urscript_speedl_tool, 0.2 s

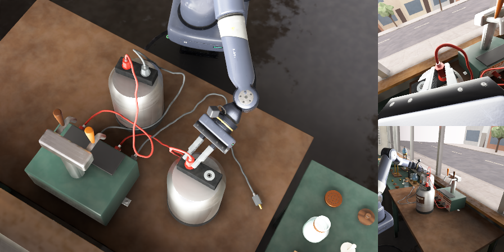R 45 1299 488, -66 35 -67, -71 0 70, 22. Camera 1590, 3 91 41, 100 -3 0

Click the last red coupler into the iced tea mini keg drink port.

speedl(in_tool([-0.028, 0.004, 0.012, 0.01, -0.05, 0.03]), a=5)
rq_move(255)
